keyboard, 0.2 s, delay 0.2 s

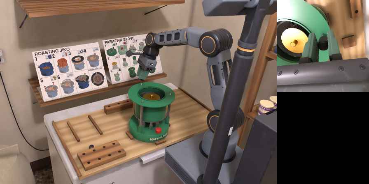R 49 627 1202, -29 95 -11, -36 0 93, 21. Base. Camera 925, 3 52 86, 100 -5 0

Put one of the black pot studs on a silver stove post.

> x21
